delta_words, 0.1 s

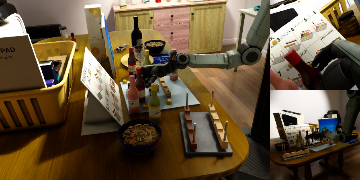R -8 556 1101, -53 34 -78, -83 0 56, 66, tips 19 14 149, 30 98 150, 8 98 150, -13 48 80. Base. Camera 666, -3 47 88, 100 6 0

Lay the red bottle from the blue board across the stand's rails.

R right 0 close 3t500503500i500498500m500498500r500500500 B500500500
